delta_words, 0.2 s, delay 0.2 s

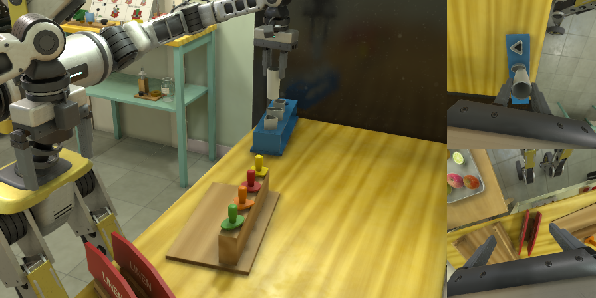R -265 386 711, 0 100 0, 50 0 87, 110. L 140 433 1336, -1 100 -1, -85 0 53, 37. Base. Camera 1497, 0 45 89, 100 0 0

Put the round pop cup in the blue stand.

R right 0 L right 33 down 14 away 89 tipaway 1 ccw 2 close 10 B500500500
